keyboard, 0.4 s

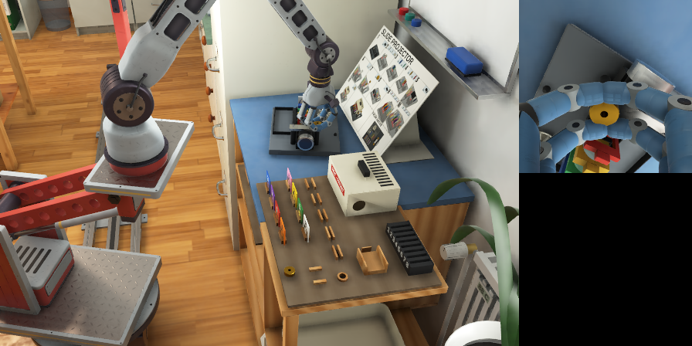R 166 839 1323, 0 100 0, -87 1 -49, 0, tips 18 -6 130, 18 3 130, -18 6 131, -18 -4 130. Base. Camera 924, -1 61 79, 100 1 0

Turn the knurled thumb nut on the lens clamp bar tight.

> a1 q3 z10 thumb 0 -16 3 index 0 20 5 middle 0 18 4 ring 0 -19 4
